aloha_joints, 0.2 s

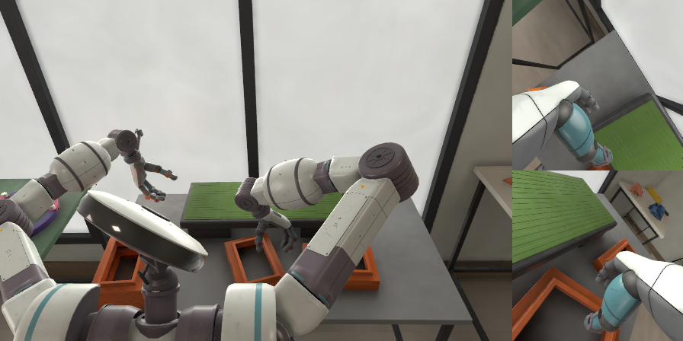R joints -20 138 47 122 92 -86 141, 615 -230 102, -19 16 -97, 27 -94 -21, 72, tips 21 12 154, 30 104 154, 6 105 154. L joints 127 47 -82 84 105 -87 128, 841 184 204, -1 -83 -56, 1 -56 83, 86, tips 21 -5 153, 30 -111 155, 6 -111 154. Torso joints 272. Base. Camera -309 -233 1065, 82 4 -57, 3 -100 -4
[2.211, 0.821, -1.433, 1.474, 1.824, -1.521, 2.238, 0.72, 0.021, -0.005, 0.153, 0.030, -0.111, 0.155, 0.006, -0.111, 0.154, -0.344, 2.409, 0.815, 2.133, 1.610, -1.501, 2.456, 0.61, 0.021, 0.012, 0.154, 0.030, 0.104, 0.154, 0.006, 0.105, 0.154, 0.272, 0.000, 0.000, 0.000]

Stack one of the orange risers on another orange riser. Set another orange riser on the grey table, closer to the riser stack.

[2.182, 0.767, -1.408, 1.370, 1.860, -1.471, 2.175, 0.72, 0.022, -0.005, 0.153, 0.030, -0.111, 0.154, 0.006, -0.111, 0.154, -0.340, 2.408, 0.817, 2.134, 1.613, -1.502, 2.455, 0.61, 0.021, 0.011, 0.154, 0.030, 0.104, 0.154, 0.006, 0.105, 0.154, 0.271, 0.000, 0.000, 0.000]
